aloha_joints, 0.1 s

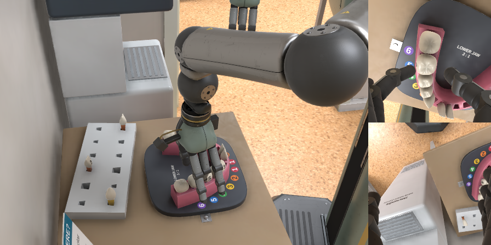R joints 118 12 -99 128 -70 19 118, 336 -1 271, 0 0 -100, 0 100 0, 126, tips 0 -75 145, 23 74 147, 0 74 147, -23 74 147. L joints 100 65 -119 120 -68 -7 -91, 419 333 103, 2 -2 -100, 60 -80 3, 36, tips 0 28 144, 23 -84 143, 0 -26 146, -23 -83 143. Torso joints 785. Camera 364 1017 790, 9 -77 -63, -99 -12 2
[1.740, 1.140, -2.083, 2.089, -1.193, -0.114, -1.596, 0.28, 0.000, 0.028, 0.144, 0.023, -0.084, 0.143, 0.000, -0.026, 0.146, -0.023, -0.083, 0.143, 2.061, 0.206, -1.733, 2.240, -1.222, 0.338, 2.055, 1.00, 0.000, -0.075, 0.145, 0.023, 0.074, 0.147, 0.000, 0.074, 0.147, -0.023, 0.074, 0.147, 0.785]

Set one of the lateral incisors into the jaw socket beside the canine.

[1.740, 1.056, -2.039, 1.975, -1.220, -0.045, -1.477, 0.31, 0.000, 0.029, 0.145, 0.023, -0.093, 0.136, 0.000, -0.027, 0.147, -0.023, -0.096, 0.135, 2.060, 0.207, -1.735, 2.238, -1.221, 0.338, 2.051, 1.00, 0.000, -0.075, 0.145, 0.023, 0.074, 0.147, 0.000, 0.074, 0.147, -0.023, 0.074, 0.147, 0.785]
